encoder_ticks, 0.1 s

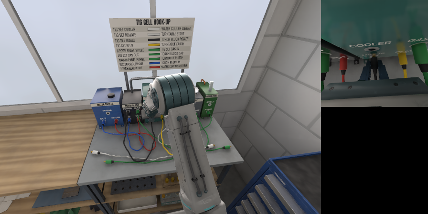R joints -12 34 -4 102 -16 15 27, 677 73 56, 51 -3 -86, -6 -100 0, 17. Torso joints 477. Base. Head -11 37. Camera 7 134 654, 79 -15 -60, -18 -98 0
1911,2431,2001,3214,1865,2217,2355,17,477,0,0,2048,1928,2466

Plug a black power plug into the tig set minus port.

1916,2444,2005,3194,1866,2214,2351,0,477,0,0,2048,1928,2466
